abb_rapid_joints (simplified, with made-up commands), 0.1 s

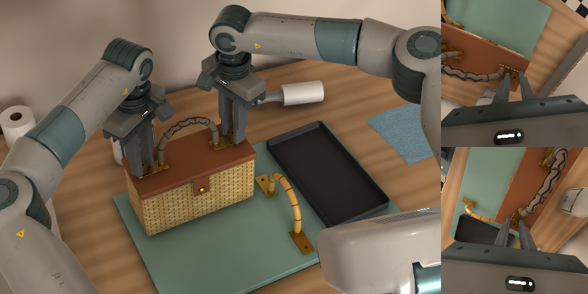R joints 100 16 -104 67 -77 83 116, 754 -98 1001, 0 0 -100, 92 39 0, 24. L joints 90 19 -84 72 -92 95 -93, 739 101 1000, 0 0 -100, -57 82 0, 24. Torso joints 716. Base. Camera -176 278 2018, 64 -24 -73, -37 -93 -2
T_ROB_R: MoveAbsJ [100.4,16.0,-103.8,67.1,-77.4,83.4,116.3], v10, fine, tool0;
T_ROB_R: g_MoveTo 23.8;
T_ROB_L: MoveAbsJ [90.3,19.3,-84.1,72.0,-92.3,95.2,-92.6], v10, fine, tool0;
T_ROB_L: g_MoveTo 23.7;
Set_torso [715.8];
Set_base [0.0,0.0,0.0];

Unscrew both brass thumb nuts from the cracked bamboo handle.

T_ROB_R: MoveAbsJ [99.2,16.2,-101.6,66.9,-79.2,84.8,80.9], v100, fine, tool0;
T_ROB_R: g_MoveTo 0.0;
T_ROB_L: MoveAbsJ [90.1,19.3,-83.6,71.8,-92.5,95.5,-56.8], v20, fine, tool0;
T_ROB_L: g_MoveTo 0.0;
Set_base [-0.1,0.0,0.0];
